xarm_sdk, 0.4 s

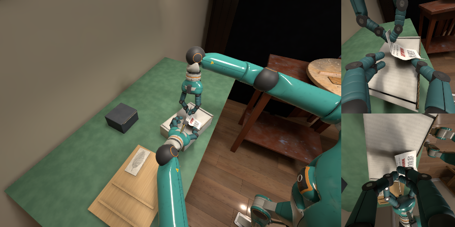R 624 -42 146, -16 25 -96, -98 -17 12, 0, tips 0 -7 144, 12 5 146, -12 6 146. L 605 6 107, 20 -91 -38, -97 -12 -22, 58, tips 0 38 146, 12 -37 147, -12 -36 147. Base. Camera 421 409 641, 38 -57 -73, -81 -58 2
right.set_servo_cartesian([623.9, -41.5, 145.8, 173.0, 15.5, -82.2])
right.set_gripper_position(0)
right.move_thumb(0.0, -7.2, 144.5)
right.move_index(11.5, 4.7, 146.5)
right.move_middle(-11.5, 6.3, 146.3)
left.set_servo_cartesian([604.8, 6.3, 106.9, -149.8, -64.2, -110.7])
left.set_gripper_position(389)
left.move_thumb(0.0, 38.3, 145.7)
left.move_index(11.5, -36.8, 146.7)
left.move_middle(-11.5, -36.4, 146.8)
base.move(0.0, 0.0, 0.0)

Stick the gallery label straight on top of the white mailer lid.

right.set_servo_cartesian([608.5, -38.5, 177.8, 175.5, 9.9, -87.9])
right.move_thumb(0.0, 3.4, 139.5)
right.move_index(11.5, -5.0, 142.2)
right.move_middle(-11.5, -2.2, 142.8)
left.set_servo_cartesian([604.8, 6.3, 107.0, -149.8, -64.2, -110.7])
left.set_gripper_position(394)
left.move_thumb(0.0, 38.5, 145.8)
left.move_index(11.5, -37.1, 146.8)
left.move_middle(-11.5, -36.6, 146.8)
base.move(0.1, 0.0, 0.0)
